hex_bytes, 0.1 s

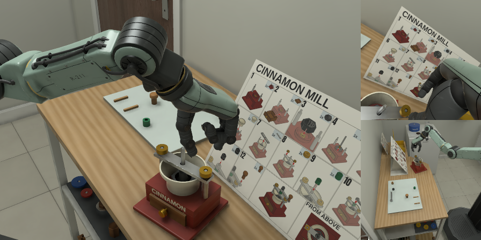R 47 462 608, -1 100 0, 94 1 35, 20, tips 20 29 149, 20 84 150, 8 53 89, -14 49 79. Base. Camera 668, 0 55 83, 100 0 0

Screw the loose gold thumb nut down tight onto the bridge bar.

800800800800800800C2D7EF7B781380085A81A7F480285A800800800800800800
